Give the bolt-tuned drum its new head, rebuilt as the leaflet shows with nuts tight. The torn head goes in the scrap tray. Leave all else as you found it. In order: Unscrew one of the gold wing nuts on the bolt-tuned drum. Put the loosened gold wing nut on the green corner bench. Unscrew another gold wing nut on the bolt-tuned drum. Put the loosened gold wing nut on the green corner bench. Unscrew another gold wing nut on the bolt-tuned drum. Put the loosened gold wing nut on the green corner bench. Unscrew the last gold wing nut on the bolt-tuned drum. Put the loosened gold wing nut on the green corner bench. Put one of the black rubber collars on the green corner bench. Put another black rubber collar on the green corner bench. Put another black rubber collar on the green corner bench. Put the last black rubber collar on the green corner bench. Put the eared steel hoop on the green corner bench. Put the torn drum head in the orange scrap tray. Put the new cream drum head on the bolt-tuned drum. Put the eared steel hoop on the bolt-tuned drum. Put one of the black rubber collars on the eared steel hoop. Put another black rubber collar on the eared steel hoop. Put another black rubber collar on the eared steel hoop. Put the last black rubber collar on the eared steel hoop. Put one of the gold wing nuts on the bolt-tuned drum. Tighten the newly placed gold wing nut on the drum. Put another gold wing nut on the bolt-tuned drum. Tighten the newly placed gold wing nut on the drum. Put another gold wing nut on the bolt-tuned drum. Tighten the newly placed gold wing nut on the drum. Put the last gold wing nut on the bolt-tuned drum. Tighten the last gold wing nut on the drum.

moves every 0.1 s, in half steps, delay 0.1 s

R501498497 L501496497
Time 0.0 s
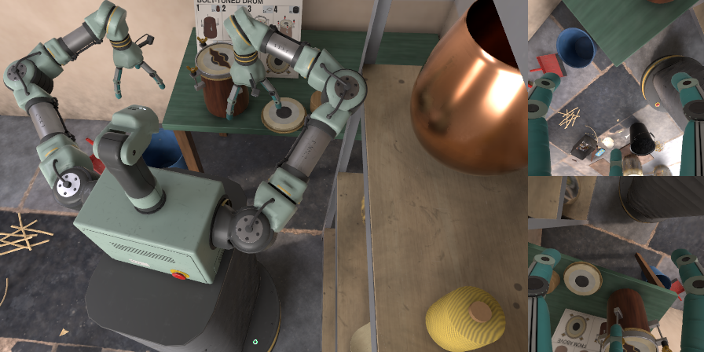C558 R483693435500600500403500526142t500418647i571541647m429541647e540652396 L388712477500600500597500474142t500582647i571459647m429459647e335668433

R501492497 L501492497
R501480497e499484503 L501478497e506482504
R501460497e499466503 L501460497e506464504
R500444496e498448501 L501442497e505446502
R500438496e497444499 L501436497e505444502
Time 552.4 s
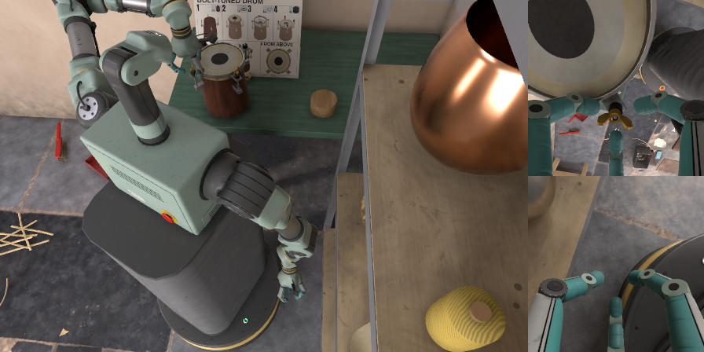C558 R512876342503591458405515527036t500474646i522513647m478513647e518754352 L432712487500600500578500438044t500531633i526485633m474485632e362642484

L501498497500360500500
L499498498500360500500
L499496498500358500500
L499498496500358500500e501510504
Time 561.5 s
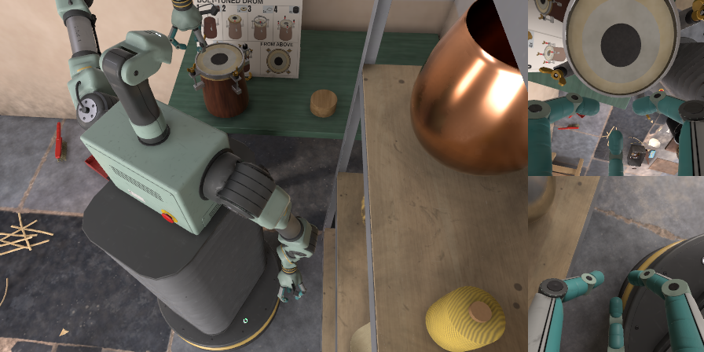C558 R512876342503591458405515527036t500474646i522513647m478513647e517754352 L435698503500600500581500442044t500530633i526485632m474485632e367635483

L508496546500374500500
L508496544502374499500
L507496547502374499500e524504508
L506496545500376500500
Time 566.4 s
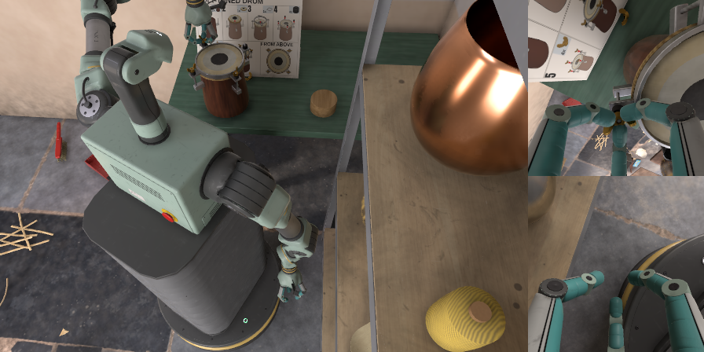C558 R512876342503591458405515527036t500474646i522513647m478513647e517754352 L438712526500600500581500442011t500515631i506494629m484496630e378644489

Li492507492
Lt500492494i493506493m516506490
Lt500505506i505500507m505500505
Lt500535518i537481522m472482520
Lt500560516i557469519m452470517
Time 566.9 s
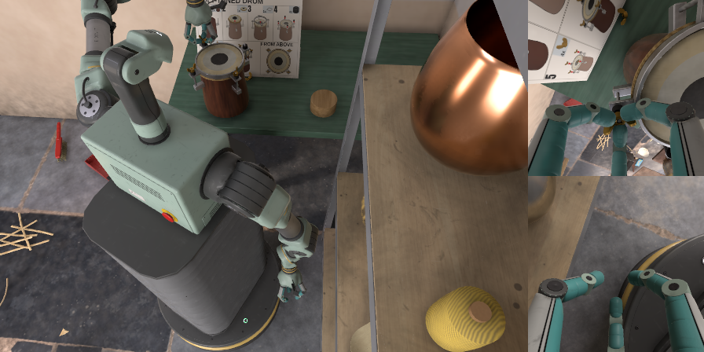C558 R512876342503591458405515527036t500474646i522513647m478513647e517754352 L438712526500600500581500441013t500516634i508494632m483495634e378643489

L497500492t500561508i557468509m448466507
Lt500564499i536479497
Lt500566491
Lt500567485m496496499
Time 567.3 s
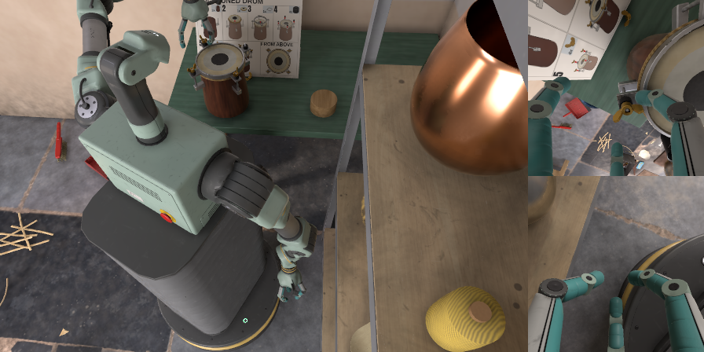C558 R511876342503591458405516526036t500474646i522513647m478513647e517754352 L436709529502600501581499442115t500540650i568461648m431461647e377642489

Lt500569479m499499500
Lt500569474
Lt500559472
hold
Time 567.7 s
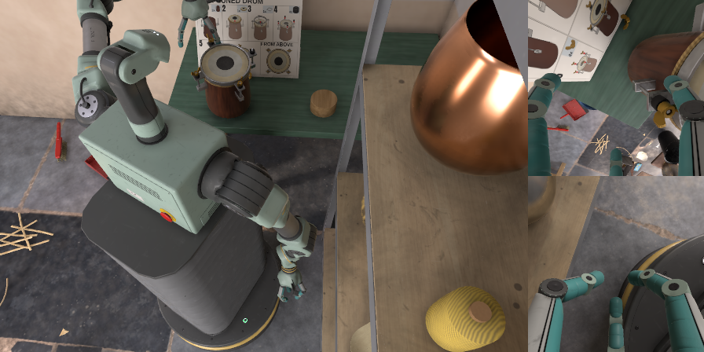C558 R512876342503591458405515527036t500474646i522513647m478513647e517754352 L438710527504600499582496442142t500602636i570459646m429459647e378644489

Lt500502498
Lt500495505
L496500495t500488511
Lt500482514
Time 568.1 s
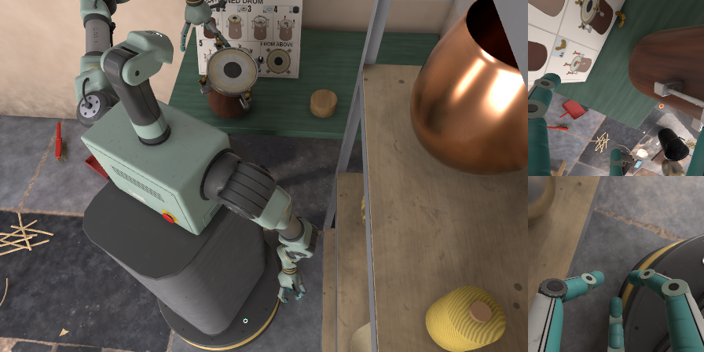C558 R512876342503591458405515527036t500474646i522513647m478513647e518754352 L438711526502600499581498442142t500613627i570459646m429459647e378644489

L501498491t500478515
L503486490t500475514
L502472489503504509500t500474513
L501450478505518509500t500477509e510458488
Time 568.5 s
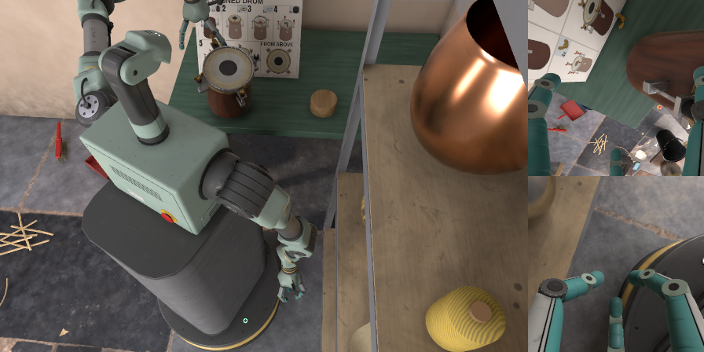C558 R512876342503591458405515527036t500474646i522513647m478513647e517754352 L438708526504600498582495442142t500590643i570459646m429459647e377642489

L497430463505534509500t500488504
L493416434504550505500t500501500
L489422412501556504500t500509498
L487438407501558502500t500510497
